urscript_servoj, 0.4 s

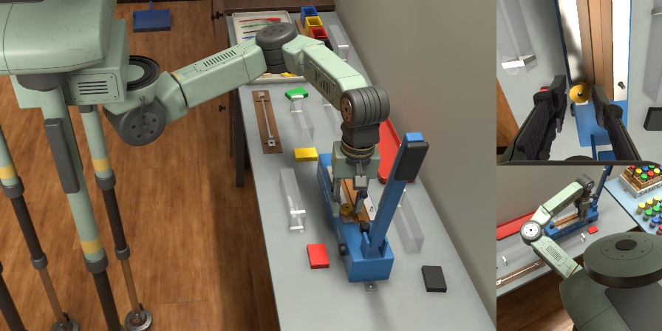R joints -25 101 78 102 76 100 18, 656 -226 102, 0 0 -100, 99 -14 0, 32. Torso joints 585. Base. Camera 354 -1019 921, 9 75 -66, 99 -11 1
servoj([-0.4316, 1.7634, 1.3543, 1.7816, 1.3319, 1.7387, 0.3196])
rq_move(187)
set_torso([0.585])
set_base([0.000, 0.000, 0.0000])

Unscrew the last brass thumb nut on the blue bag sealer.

servoj([-0.4354, 1.7776, 1.3660, 1.7836, 1.3242, 1.7237, 1.2921])
set_base([0.000, 0.000, 0.0001])
